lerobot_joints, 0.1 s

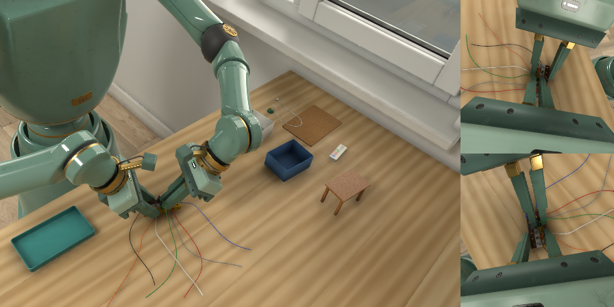R joints 55 36 -47 109 88 -90 -163, 537 -99 16, 25 48 -84, 88 -47 0, 29. L joints 85 3 -73 52 -105 94 -105, 562 -73 32, -31 -56 -77, -88 47 1, 6. Torso joints 206. Camera 938 -432 712, -40 58 -71, 75 65 12
{"right_j1.pos": 55.5, "right_j2.pos": 35.9, "right_j3.pos": -47.4, "right_j4.pos": 109.2, "right_j5.pos": 87.8, "right_j6.pos": -90.4, "right_j7.pos": -162.5, "right_grip.pos": 27, "left_j1.pos": 84.8, "left_j2.pos": 3.3, "left_j3.pos": -73.1, "left_j4.pos": 52.0, "left_j5.pos": -104.6, "left_j6.pos": 94.3, "left_j7.pos": -104.6, "left_grip.pos": 6, "t1.pos": 205.7}

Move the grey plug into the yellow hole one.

{"right_j1.pos": 55.0, "right_j2.pos": 35.4, "right_j3.pos": -47.8, "right_j4.pos": 108.1, "right_j5.pos": 87.2, "right_j6.pos": -90.3, "right_j7.pos": -163.0, "right_grip.pos": 0, "left_j1.pos": 85.1, "left_j2.pos": 3.2, "left_j3.pos": -73.1, "left_j4.pos": 51.8, "left_j5.pos": -104.6, "left_j6.pos": 94.5, "left_j7.pos": -104.6, "left_grip.pos": 0, "t1.pos": 204.9}
